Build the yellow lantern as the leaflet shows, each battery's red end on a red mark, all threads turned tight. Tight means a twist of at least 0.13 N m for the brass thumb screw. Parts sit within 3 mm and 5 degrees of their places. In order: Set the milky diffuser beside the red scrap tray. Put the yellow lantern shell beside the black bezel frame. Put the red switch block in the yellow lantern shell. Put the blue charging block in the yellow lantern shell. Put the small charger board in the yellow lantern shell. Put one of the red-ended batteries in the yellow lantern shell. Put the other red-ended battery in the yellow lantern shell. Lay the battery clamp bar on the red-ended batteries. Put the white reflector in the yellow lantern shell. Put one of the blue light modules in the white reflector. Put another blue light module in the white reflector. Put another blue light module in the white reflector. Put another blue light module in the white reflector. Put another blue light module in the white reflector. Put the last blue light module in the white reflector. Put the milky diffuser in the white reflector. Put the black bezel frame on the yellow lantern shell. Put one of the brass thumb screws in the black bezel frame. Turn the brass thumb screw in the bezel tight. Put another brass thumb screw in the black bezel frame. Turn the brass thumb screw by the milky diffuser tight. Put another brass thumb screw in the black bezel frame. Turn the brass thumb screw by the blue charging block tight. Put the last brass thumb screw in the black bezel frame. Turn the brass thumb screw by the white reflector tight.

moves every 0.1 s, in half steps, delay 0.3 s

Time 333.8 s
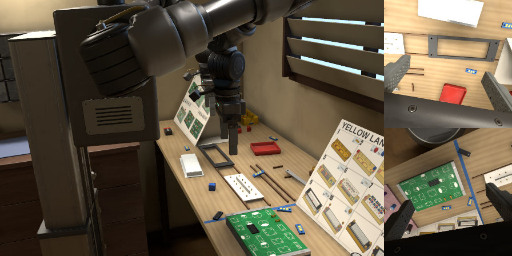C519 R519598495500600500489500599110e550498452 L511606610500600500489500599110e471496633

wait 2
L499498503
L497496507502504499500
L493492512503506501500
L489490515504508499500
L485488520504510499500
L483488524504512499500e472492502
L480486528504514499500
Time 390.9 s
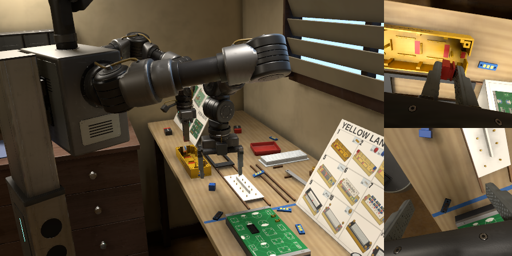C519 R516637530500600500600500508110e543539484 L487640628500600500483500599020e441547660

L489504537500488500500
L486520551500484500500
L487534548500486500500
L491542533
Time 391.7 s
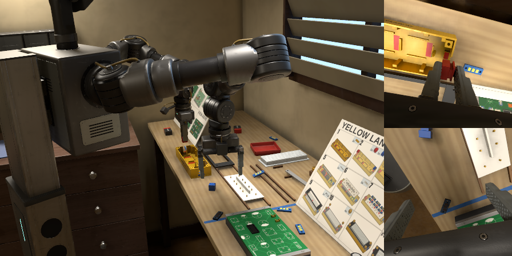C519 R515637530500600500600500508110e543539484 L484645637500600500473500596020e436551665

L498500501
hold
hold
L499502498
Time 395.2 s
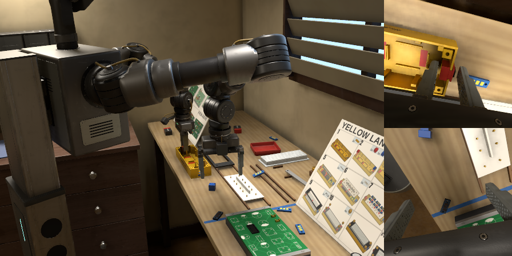C519 R516637530500600500600500508110e543539484 L484655637500600500473500596029e437558664

hold
R495502511500484500492 L500474500
R493502525500466500475 L498448501
R489504541500440500500 L493418507500510500500
R485506552500424500462 L480410516500522500500e473428524
R482508558500412500500 L463408528500540500500e460408527
R481510561500410500474 L448420538500554500500e448406531
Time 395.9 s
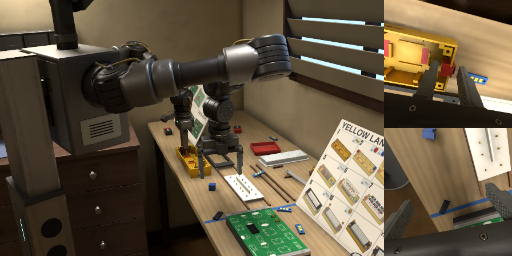C519 R515637532500600500599500517106e543539487 L484651637500600500473500596029e436556665

R482512558500412500500 L440430543500564500500
R482518558500414500485 L437434546500570500500
R483526553502422499500e490516567 L435436547498572501500
R486532546502432499500 L435436547499572503500
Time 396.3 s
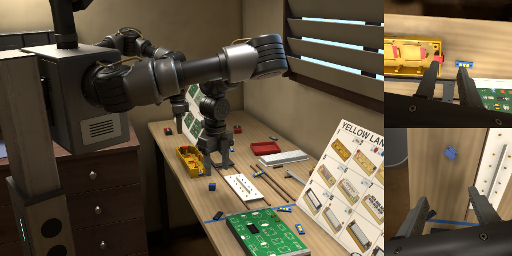C519 R512639544500600500572500570051e543540503 L476633642500600500500500600029e426537671

R492536530500454500500 L437436546501570502500
R496536515500476500500 L437438546501570502500e423448522
R499526503 L437436546500570500500e418448518
L437436546500570500500
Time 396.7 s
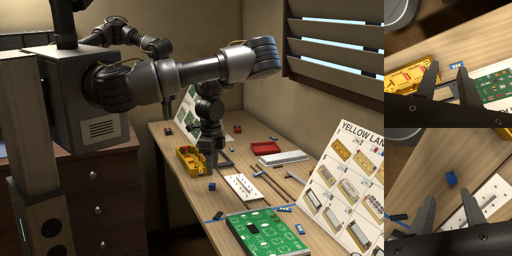C519 R509644553500600500531500595039e542544513 L465621651501600500545500589029e412527677

L435436547500572500500
L435438547501572502500
L435438547501572502500
L437438546501570502500e419456495
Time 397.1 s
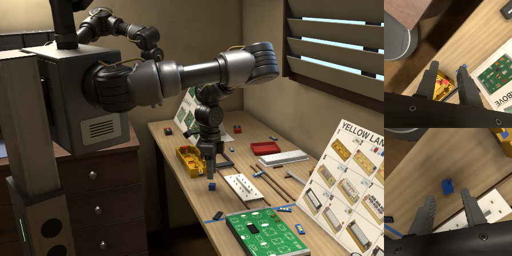C519 R509648554500600500525500597039e542547515 L454611659501600500576499565029e400520680

L437438546501570502500e419450488
R500500500 L438438545500568500500e424456484
L443444541500562500500e433472490
L452452536500554500500e444482492
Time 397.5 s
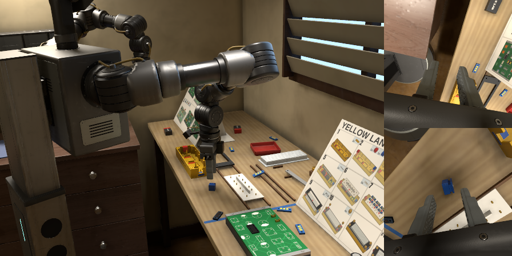C519 R509648554500600500525500597039e542547515 L441598669501600500598499518029e380511680

L463464528501542502500
L476476519501530502500
L487486509
L495494503500506500500
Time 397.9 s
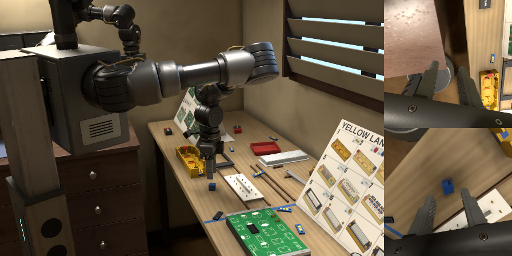C519 R508648554500600500525500597039e542547515 L430587676501600500598499480029e369507679

hold
hold
hold
R500518500500498500500
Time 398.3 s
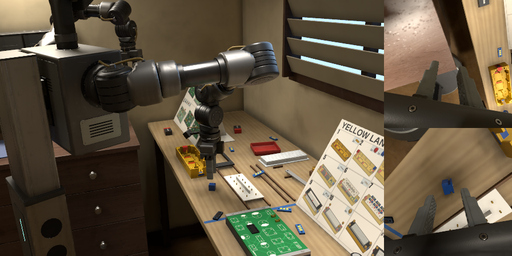C519 R509648554500600500525500597039e542547515 L428585678501600500595499470029e367506678

R500536500
R500550500
R500550500
R500540500
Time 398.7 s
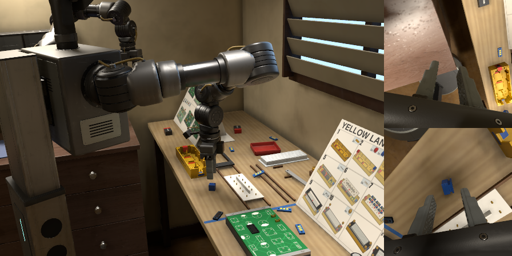C519 R509650554500600500524500597039e542549515 L428585678501600500595499470029e367506678

R499526498
R500512500 L499500498
hold
hold
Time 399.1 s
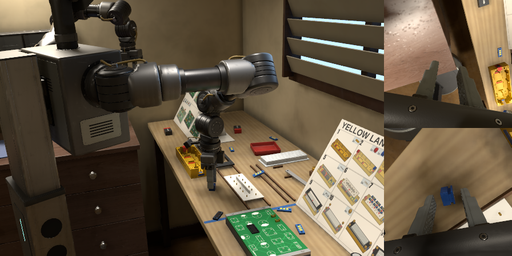C519 R509658554500600500524500597039e542555516 L428585678501600500595499470029e367506678

hold
R500500500500498500461
hold
hold
hold
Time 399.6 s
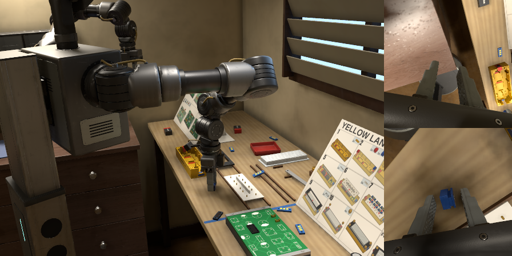C519 R509659554500600500524500597039e542556516 L428585678501600500595499470029e367506678

hold
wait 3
R500472500
R500444500500504500500
R499420506500514500500
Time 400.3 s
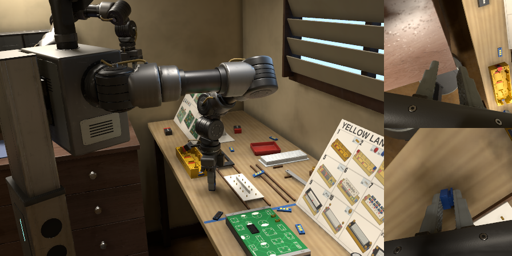C519 R509659554500600500523500597017e542556516 L428585678501600500595499470029e367506678

R494418509500530500500e497428499
R492430520500554500500
R490452528500574500500
R489474534498590501500
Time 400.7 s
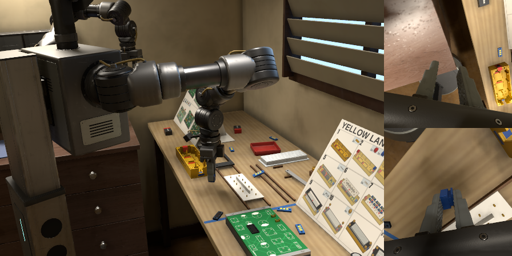C519 R508647555500600500532500595017e542547515 L428585678501600500595499470029e367506678

R489486534501596502500
R488494535500600500500
R488498535500600500500
R487500538500600500500e487502538
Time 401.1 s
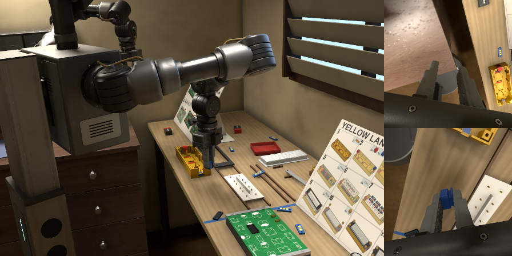C519 R506640561500600500575500566017e540542519 L428585678501600500595499470029e367506678

R487500538500602500500
R486500536500602500500
R486500536500602500500
R488500535502600499500
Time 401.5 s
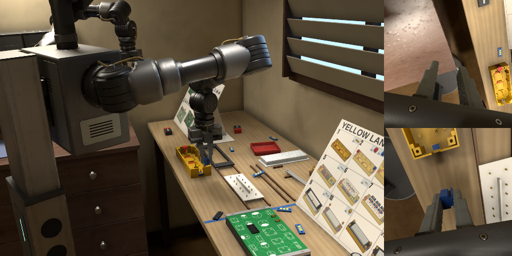C519 R504640568500600500600500507017e538542526 L428585678501600500595499470029e367506678

R489500537502600499500
R488502535500600500500e487512531
R488506535501598502500e488512528
R488516532501590502500
